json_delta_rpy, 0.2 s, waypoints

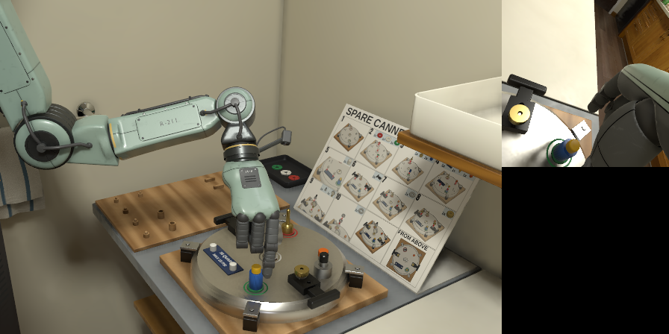R 101 -504 138, 0 0 -100, -93 -38 0, 71, tips 19 -6 149, 19 116 150, 8 53 90, -13 49 79. Base. Camera -766 -605 696, 90 13 -41, 15 -99 3

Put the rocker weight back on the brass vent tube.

{"arm": {"position": {"x": 10.0, "y": -19.7, "z": 14.5}, "rotation": {"roll": 0.0, "pitch": 0.0, "yaw": 8.8}, "grip": 0.49, "thumb": {"thumb_x": 0.0, "thumb_y": 10.4, "thumb_z": 0.0}, "index": {"index_x": 0.1, "index_y": -10.6, "index_z": -0.1}, "middle": {"middle_x": 0.0, "middle_y": 0.0, "middle_z": -0.1}, "ring": {"ring_x": 0.0, "ring_y": 0.1, "ring_z": -0.7}}}
